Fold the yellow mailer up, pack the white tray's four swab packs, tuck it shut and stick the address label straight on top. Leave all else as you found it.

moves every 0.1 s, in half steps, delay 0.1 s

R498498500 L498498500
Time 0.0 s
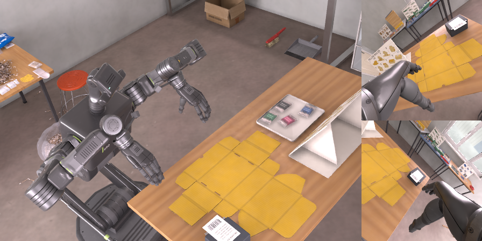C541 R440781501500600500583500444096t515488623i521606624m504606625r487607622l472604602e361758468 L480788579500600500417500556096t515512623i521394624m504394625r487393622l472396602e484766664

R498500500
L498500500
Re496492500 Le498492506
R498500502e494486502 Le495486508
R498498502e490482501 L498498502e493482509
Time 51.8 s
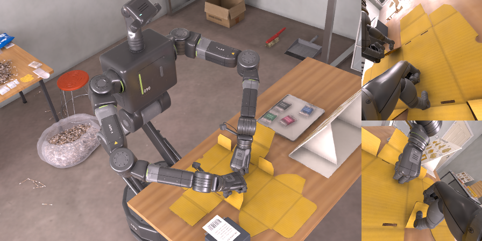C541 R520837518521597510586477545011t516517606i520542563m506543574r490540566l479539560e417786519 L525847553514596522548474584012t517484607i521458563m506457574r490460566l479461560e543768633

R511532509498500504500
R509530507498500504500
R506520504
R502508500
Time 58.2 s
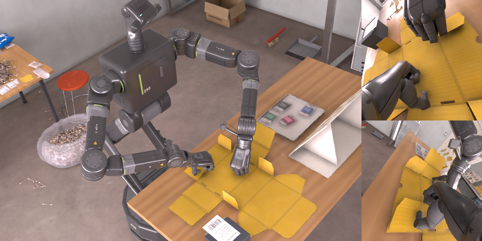C541 R488840552516598508588483545010t516517606i520542563m506543574r490540566l479539560e389779512 L525847553514596522548474584012t516484607i521458563m506457574r490460566l479461560e543768633

R463466461498500506500
R459474455493500517500
R458470453495500514500
R456466446498500506500
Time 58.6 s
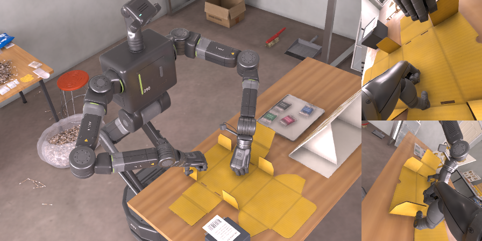C541 R481832544512599506588487545011t516517606i520542563m506543574r490540566l479539560e381773511 L525847553514596522548474584012t516484607i521458563m506457574r490460566l479461560e543768633

R463488433498498504500
R472516418498494506500
R477534408497492508500
R479536406497494508500e502504500
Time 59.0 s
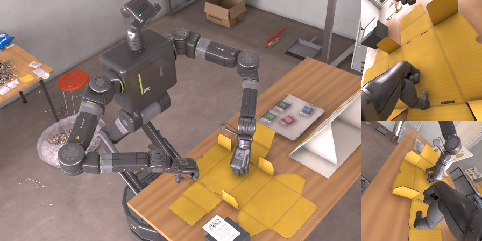C541 R472830530508600504588491547011t516517606i520542563m506543574r490540566l479539560e373770512 L525847553514596522548474584012t516484607i521458563m506457574r490460566l479461560e543768633

R479538406497494508500e508504499
R479536408496492506500
R481534410496492506500
R481536416496494506500
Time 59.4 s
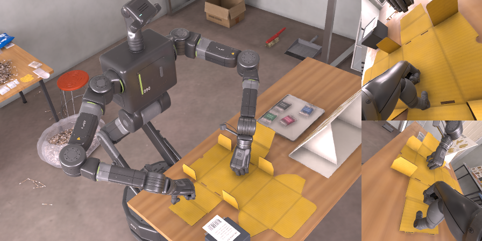C541 R467837510504600502586496552011t516517606i520542563m506543574r490540566l479539560e374771512 L525847553514596522548474584012t516484607i521458563m506457574r490460566l479461560e543768633

R492538445498496504500
R504538478498498504500
R514522501
R515508511
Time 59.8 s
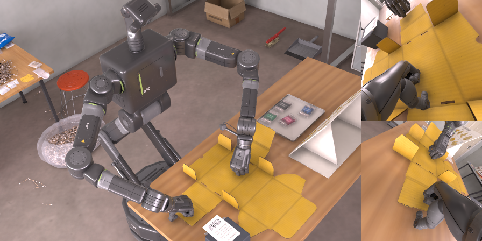C541 R465845499501600501584499554011t516517606i520542563m506543574r490540566l479539560e379775512 L525847553514596522548474584012t516484607i521458563m506457574r490460566l479461560e543768633

R515506513
R513506513
hold
hold
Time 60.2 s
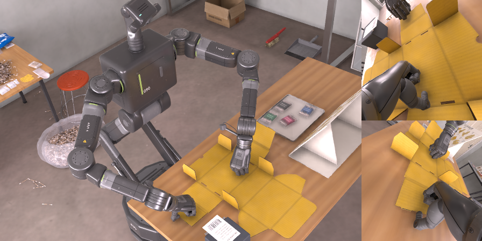C541 R466845500500600499584500554012t516516607i520542563m506543574r490540566l479539560e380775512 L525847553514596522548474584012t516484607i521458563m506457574r490460566l479461560e543768633

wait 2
R506506504
R506502504506500494500
R506498504509500487500
R506496506511500483500
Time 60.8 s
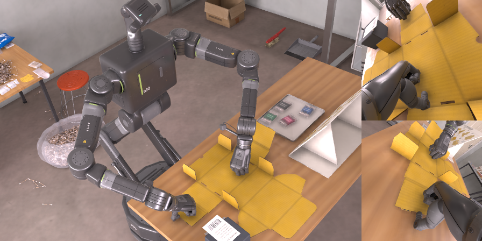C541 R467845500501600501584498554012t516516607i520542563m506543574r490540566l479539560e380776512 L525847553514596522548474584012t516485607i521458563m506457574r490460566l479461560e543768633

R506492504511500483500
R506490504511500485500
R506490504511500485500e492506503
R506490504513500483500e492506503
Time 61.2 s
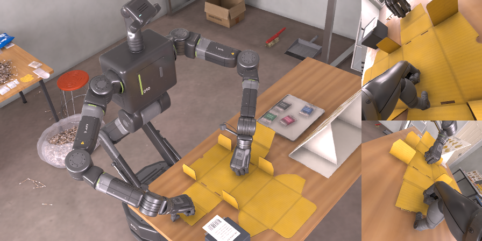C541 R467844500513599508583485554013t516515607i520542563m506543574r490540566l479539560e377778513 L525847553514596522548474584012t516485607i521458563m506457574r490460566l479461560e543768633

R506488504514500481500
R506486504516500477500
R504484504518500471500
R504482504520500470500
